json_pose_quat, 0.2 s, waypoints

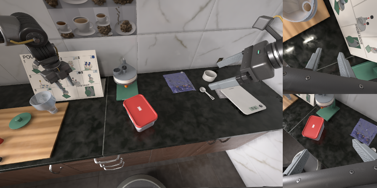R 428 -260 367, 41 49 -77, 83 -55 9, 110. L 565 380 182, 0 -1 -100, 85 -53 1, 42. Base. Camera 129 -2 612, 66 -1 -75, -1 -100 0
{"right": {"position": [0.428, -0.260, 0.367], "rotation": [0.122, -0.820, -0.459, -0.318], "gripper": 0.110}, "left": {"position": [0.565, 0.380, 0.182], "rotation": [0.004, 0.876, 0.482, -0.001], "gripper": 0.042}, "base": [0.000, 0.000, 0.000]}

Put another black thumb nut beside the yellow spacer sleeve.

{"right": {"position": [0.428, -0.259, 0.368], "rotation": [0.122, -0.820, -0.460, -0.318]}, "left": {"position": [0.565, 0.381, 0.182]}, "base": [0.000, 0.000, 0.108]}
